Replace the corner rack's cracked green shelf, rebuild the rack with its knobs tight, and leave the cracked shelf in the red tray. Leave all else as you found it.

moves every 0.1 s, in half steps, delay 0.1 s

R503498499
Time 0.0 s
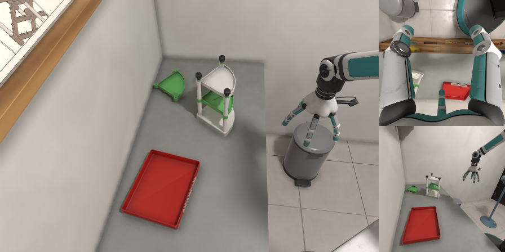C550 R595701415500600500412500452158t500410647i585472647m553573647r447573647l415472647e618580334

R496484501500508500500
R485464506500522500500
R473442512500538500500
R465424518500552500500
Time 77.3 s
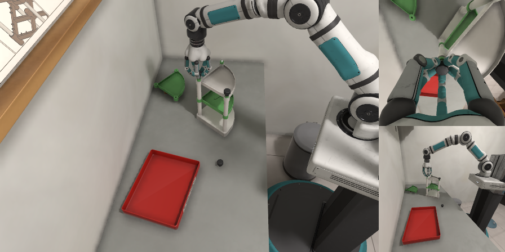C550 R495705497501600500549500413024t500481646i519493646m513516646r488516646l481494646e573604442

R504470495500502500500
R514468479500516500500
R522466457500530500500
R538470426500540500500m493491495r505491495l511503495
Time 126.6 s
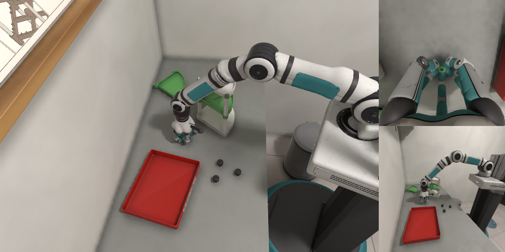C550 R476777462500600500400500497013t500486646i513496646m508512646r492512646l487496646e547646435

hold
R503498501
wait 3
R503500501t500506496i493503496m496493496r504492495l507503496
R503502501t500501499i499500499m499499499r501499499l501500499
Rt500499500i501500500m500501500r500501500l499500500
Rm501501500r499501500
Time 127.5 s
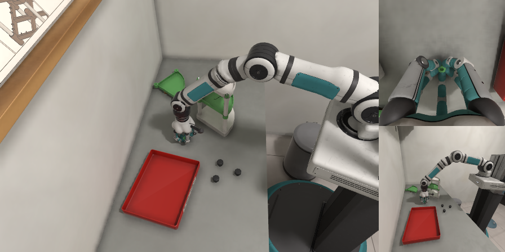C550 R476777462500600500400500497014t500485646i514495646m509513646r492513646l486495646e547646435

Rt500499500i501500500l499500500
Rt500499500m501501500r499501500
Rt500495500i504499500m503503500r497503500l496499500
R503498501t500492500i508498500m505506500r495506500l492498500
R504484500t500491501i509497501m506507501r494507501l491497501
R503466501t500492501i506498501m504505501r496505501l494498501
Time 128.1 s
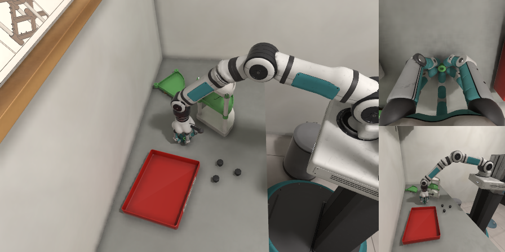C550 R476777462500600500400500497025t500479646i519494646m512517646r488517646l481494646e547646435

R502446499t500499501i501499501m501501501r499501501l498499501
R502430499l501500500
R503408501m499499500l501500500
R501388502t500501500
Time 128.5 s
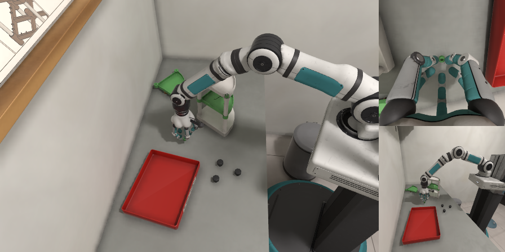C550 R476764462500600500400500497032t500476647i522493647m514519647r486519647l478493646e549637434

R501378502t500501500
R503378501
R504378503
R506378508
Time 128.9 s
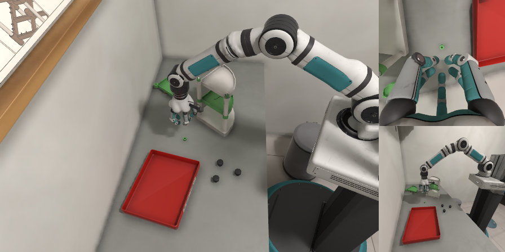C550 R476739462500600500400500497031t500477647i522493647m514519647r486519647l478493646e555621432

R517384527
R527392547
R534400561
R538408568
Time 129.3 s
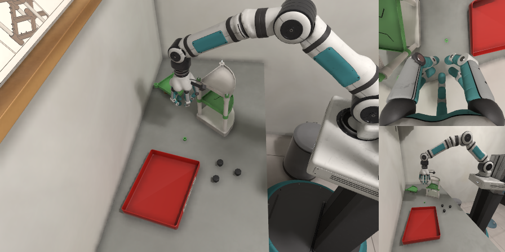C550 R479717467500600500400500497031t500477647i522493647m514519647r486519647l478493646e564608432

R544426579500502500500
R547448586
R547468584
R540482572
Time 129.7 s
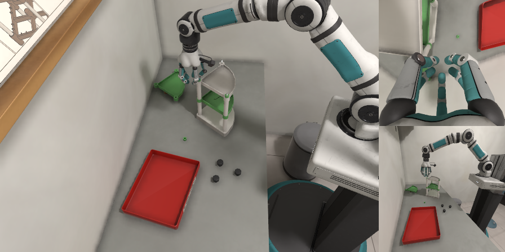C550 R489700486499600500400499498031t500477647i522493647m514519647r486519647l478493646e572602437

R531490554
R521494536
R512496519
hold
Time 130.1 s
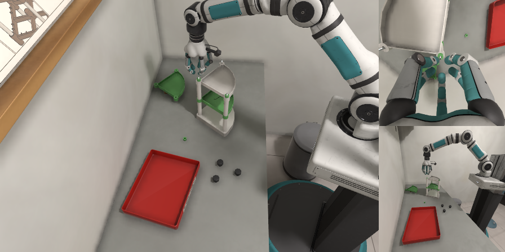C550 R495699497500600500400500498031t500477647i522493647m514519647r486519647l478493646e575602441

R503498501
hold
hold
hold
hold
R503498501
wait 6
R504518500
R504538500
